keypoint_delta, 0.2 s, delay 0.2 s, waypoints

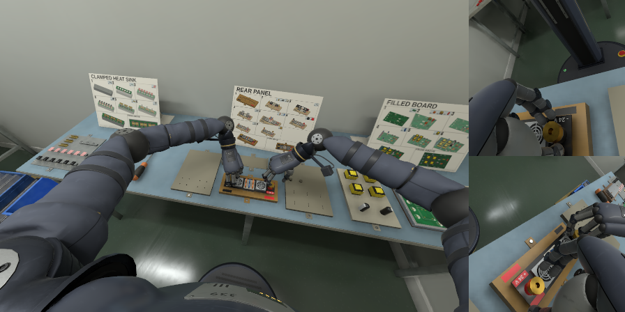R 168 532 331, 0 100 0, -99 1 -14, 45, tips 15 17 125, 24 77 125, 6 77 125, -10 40 65, -22 40 58. L -23 565 367, 0 100 -1, -26 1 96, 31, tips 15 -24 125, 24 -70 125, 6 -70 126, -10 -41 66, -21 -39 60. Base. Camera 1426, 0 76 66, 100 0 0

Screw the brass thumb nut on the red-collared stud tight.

R580470490504500501496500499t500497500i500502500m500502500r500500500l501499502 L502501499497499505499499496t501500500i500500500m500500500r500500499l500500500 B500500500
